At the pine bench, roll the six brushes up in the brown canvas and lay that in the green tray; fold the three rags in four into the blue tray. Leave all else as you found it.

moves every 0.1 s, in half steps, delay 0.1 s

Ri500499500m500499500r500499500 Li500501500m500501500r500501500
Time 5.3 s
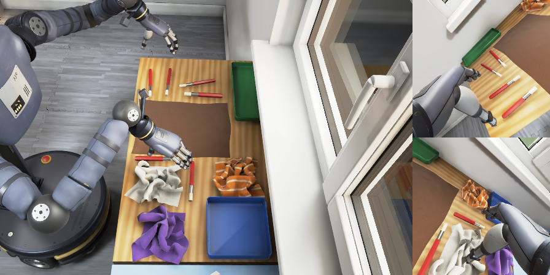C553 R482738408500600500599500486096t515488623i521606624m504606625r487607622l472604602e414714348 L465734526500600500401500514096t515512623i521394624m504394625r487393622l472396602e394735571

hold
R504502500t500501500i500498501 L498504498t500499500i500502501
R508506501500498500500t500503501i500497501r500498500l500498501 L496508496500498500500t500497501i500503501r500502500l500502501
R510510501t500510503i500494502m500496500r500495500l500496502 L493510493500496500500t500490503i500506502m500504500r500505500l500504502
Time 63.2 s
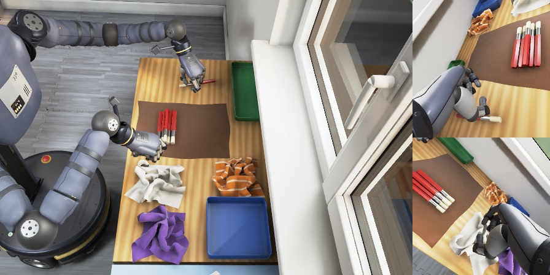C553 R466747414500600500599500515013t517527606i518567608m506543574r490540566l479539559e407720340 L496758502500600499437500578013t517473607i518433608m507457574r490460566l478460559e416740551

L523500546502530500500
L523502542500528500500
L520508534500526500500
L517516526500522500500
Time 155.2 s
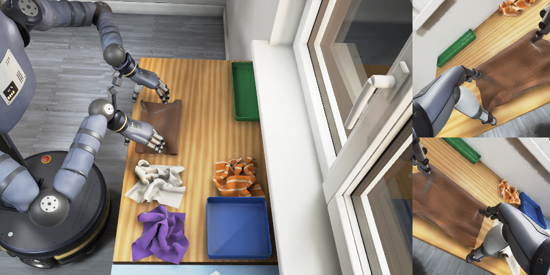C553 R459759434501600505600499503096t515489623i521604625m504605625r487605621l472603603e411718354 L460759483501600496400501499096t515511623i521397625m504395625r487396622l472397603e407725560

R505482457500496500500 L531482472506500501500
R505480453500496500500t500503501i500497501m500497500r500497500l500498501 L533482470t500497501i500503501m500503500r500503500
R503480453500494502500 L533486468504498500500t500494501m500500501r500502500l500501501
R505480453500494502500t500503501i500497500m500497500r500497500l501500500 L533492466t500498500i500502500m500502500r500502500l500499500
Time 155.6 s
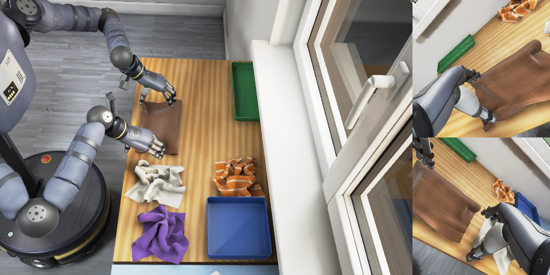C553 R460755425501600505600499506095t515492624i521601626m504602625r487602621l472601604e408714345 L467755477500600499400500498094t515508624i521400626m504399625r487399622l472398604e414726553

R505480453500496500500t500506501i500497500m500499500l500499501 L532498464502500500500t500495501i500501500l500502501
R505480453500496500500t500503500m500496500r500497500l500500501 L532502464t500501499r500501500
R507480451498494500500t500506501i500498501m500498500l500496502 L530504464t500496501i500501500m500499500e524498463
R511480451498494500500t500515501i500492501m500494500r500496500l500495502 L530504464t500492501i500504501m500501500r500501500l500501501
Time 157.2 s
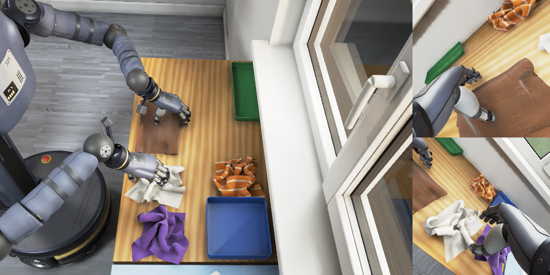C553 R466742392500600500598500519061t515511625i521587626m504587625r488590621l473592608e391701325 L480764462500600500400500498088t515505624i521402625m504402625r487401622l472402606e424730534

L498510500
Rl500501500 L500508500
hold
L500500500
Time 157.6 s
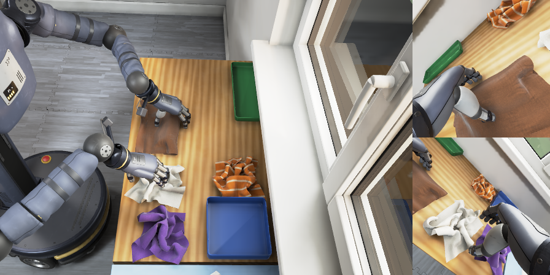C553 R466742392500600500598500519070t515504625i521589626m504589625r488590621l473591609e391701325 L480766462500600500400500498088t515505624i521402625m504402625r487401622l472402606e423731535

hold
hold
Lt500496500i500504500m500504500r500504500l500504502
Lt500488500i500512500m500512500r500512500l500511503
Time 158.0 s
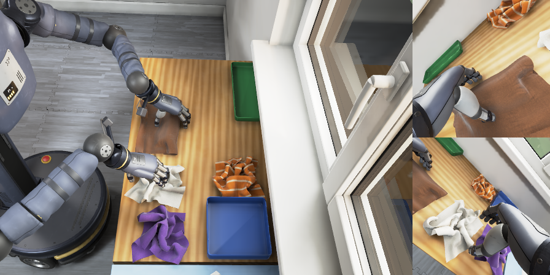C553 R466742392500600500598500519070t515504625i521589626m504589625r488590621l472591608e391701325 L480766462500600500400500498088t515505624i521402625m504402625r487401622l472402606e423731535

Lt500488500i500512500m500512500r500512500l501511503
Lt500489500i500512500m500512500r500512500l500508501
Lt500489500i500510500m500511500r500511500l500506500
Lt500490500i500505500m500505500r500505500l500505500
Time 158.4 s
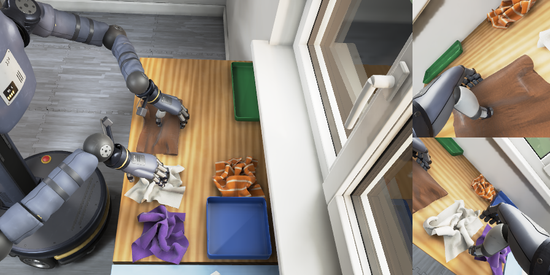C553 R466742392500600500598500519070t515504625i521589626m504589625r488590621l472591608e391701325 L480766462500600500400500498062t515493624i521416625m504415626r487415622l472415609e423731535

Lt500501500i500505500m500505500r500505500l500504500
Lt500497500i500502500m500501500r500506500l500504500
Lt500491500i500505500m500503499
Lt500483499i500507499m500504499r500505500
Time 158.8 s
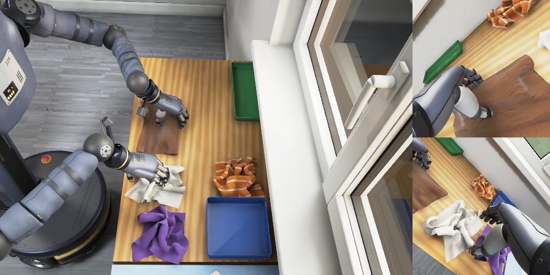C553 R466742392500600500598500519070t515504625i521589626m504589625r488590621l472591608e391701325 L480766462500600500400500498060t515494624i521420626m504419626r487420622l472421609e423731535

Lt500482499l500501500
Li500507499l500501500
Lt501485498i500508499m500505499r500506500l500505500
Lm500506500r500506500l500507500
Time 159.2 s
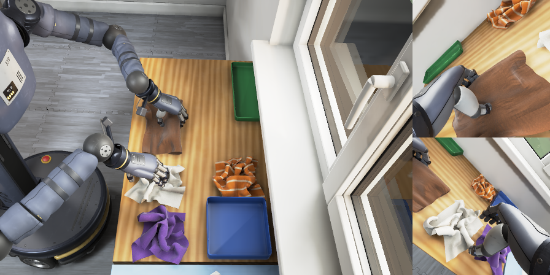C553 R466742392500600500598500519070t515504625i521589626m504589625r488590621l472591608e391701325 L480766462500600500400500498046t515484624i521424625m504423625r487424622l472422609e423731534

Lt500490499r500506500
Lt500494500i500505500r500505500l500504500
Lt500496500l500503500
Lt500496500i500504500r500504499
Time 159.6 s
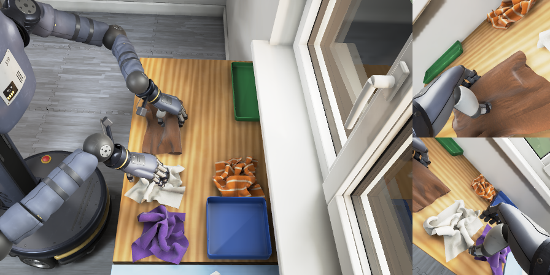C553 R466742392500600500598500519070t515504625i521589626m504589625r488590621l472591608e391701325 L480766461500600500400500498041t516483624i521427625m504427625r487429622l472429609e423731534

Lt500496500l500502500
Lt499497500i500503500r500504499
Lm500501500
Ll501501500
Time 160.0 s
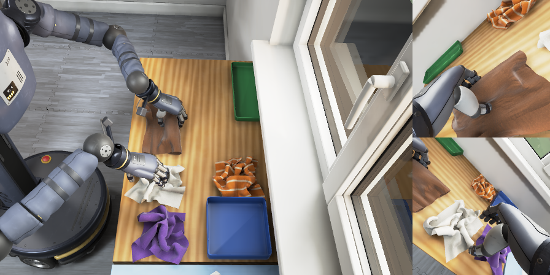C553 R466742392500600500598500519070t515504625i521589626m504589625r488590621l472591608e391701325 L480766462500600500400500498042t516485625i521427625m504428625r487431622l472431609e423731534

hold
Ll500501500
hold
hold
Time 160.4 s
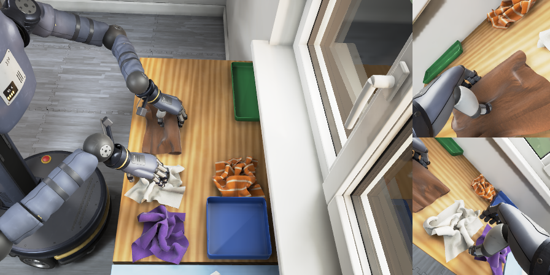C553 R466742392500600500598500519070t515504625i521589626m504589625r488590621l472591608e391701325 L480766462500600500400500498042t515485625i521428626m504429625r487432622l472432609e423731535

Lt500496500
hold
Lt500497500
hold
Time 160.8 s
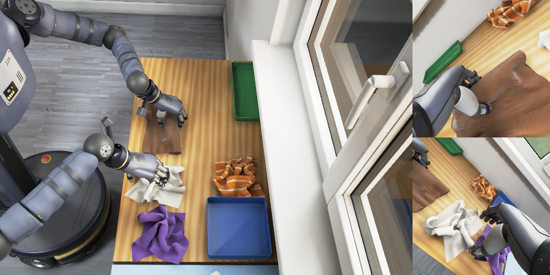C553 R466742392500600500598500519070t515504625i521589626m504589625r488590621l472591608e391701325 L480766462500600500400500498042t515485625i521428625m504429625r487432622l472432609e423731535

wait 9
Lt500495499m500501500
Lt500490499i500505499m500502500
Lt500485498i500508499m500503500
Lt500482497i499509498m500504499r501502500l500501500
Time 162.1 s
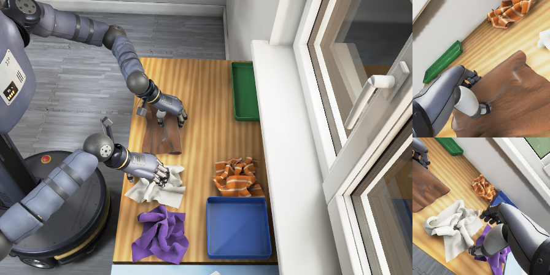C553 R466742392500600500598500519070t515504625i521589626m504589625r488590621l472591608e391701325 L480766462500600500400500498041t516485625i521428625m504429625r487432622l472432609e423731535

Lr501503500
Li500509498m500504499l500502500
hold
hold
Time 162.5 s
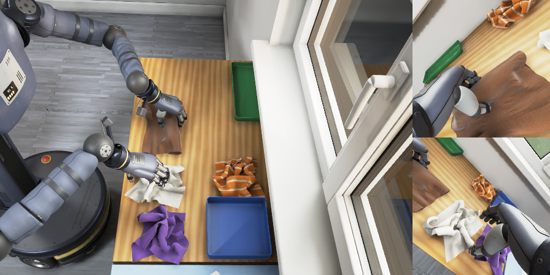C553 R466742392500600500598500519070t515504625i521589626m504589625r488590621l472591608e391701325 L480766462500600500400500498040t516484625i521429625m504430625r488432622l472433609e423731535

L500500500498500502500
L500498500499500506500t500484497
L502496500499500512500
L504492500500500518500
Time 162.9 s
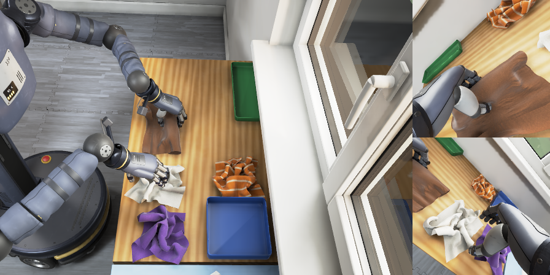C553 R466742392500600500598500519070t515504625i521589626m504589625r488590621l472591608e391701325 L480766462498600500400498498040t516484625i521429625m504430625r488432622l472434609e423731534

L504490500500500520500t500485498i499508499
L502488500498500522500r500503499
L502490502499502524500
L504490502498502522500t500486498r500504499e517480486
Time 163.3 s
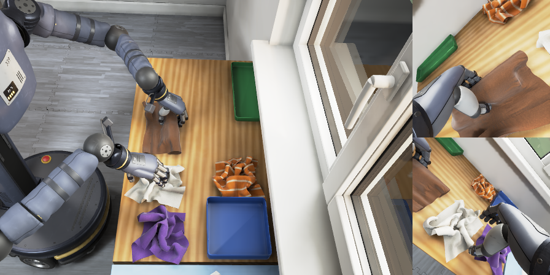C553 R466742392500600500598500519070t515504625i521589626m504589625r488590621l472591608e391701325 L480764461482598500402482498039t516483624i521429626m504430625r488433622l472434609e426729531

L504492500500500522500t500488498i500507498
L506492499500500522500t500489499i500506499m500503500
L504492500499500524500t500490499
L506492499498500522500
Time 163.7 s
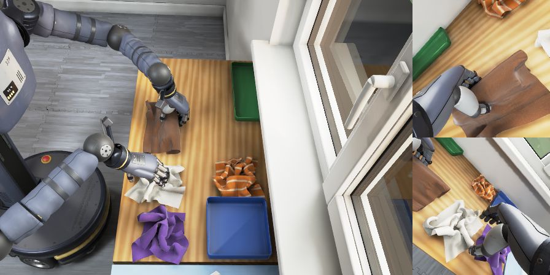C553 R466742392500600500598500519070t515504625i521589626m504589625r488590621l472591608e391701325 L480762462465594500406465499039t516484625i521429626m504430625r487433622l472434609e430725527

L506494501500500522500t499490499i500505499l500501500
L504494502500500522500t499492499m500502499
L504494502500500522500t499493499i500504499
L506496499500500522500
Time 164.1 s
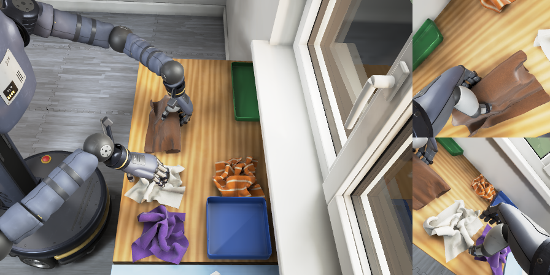C553 R466742392500600500598500519070t515504625i521589626m504589625r488590621l472591608e391701325 L481761462449586499414449499040t516484625i521429626m504431626r487433622l472434609e433722522

L506498499501500524500
L506500499501500524500t499490499i500505499
L506502499498500522500t500488498m500502499
L506504501498500522500i500506499
